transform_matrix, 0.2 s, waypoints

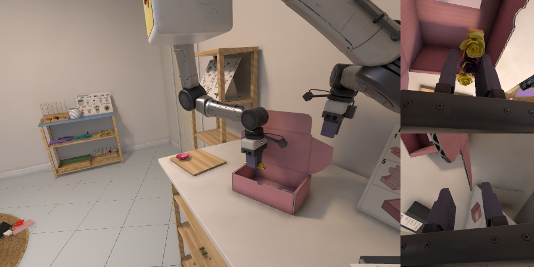R 435 -112 1052, -11 10 -99, 86 52 -4, 38. L 235 18 921, 0 0 -100, -87 -50 0, 27. Base. Camera -136 -646 1293, 23 92 -31, 96 -27 -7
right matrix: -0.507 0.855 -0.106 0.435 0.850 0.517 0.099 -0.112 0.140 -0.040 -0.989 1.052; gripper: 0.038
left matrix: 0.500 -0.866 0.001 0.235 -0.866 -0.500 0.001 0.018 0.000 -0.001 -1.000 0.921; gripper: 0.027
base: 0.000 0.000 0.000

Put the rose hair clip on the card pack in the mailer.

right matrix: -0.507 0.855 -0.106 0.436 0.850 0.517 0.100 -0.112 0.140 -0.039 -0.989 1.052
left matrix: 0.508 -0.862 0.001 0.279 -0.862 -0.508 0.001 -0.029 0.000 -0.001 -1.000 0.921; gripper: 0.023
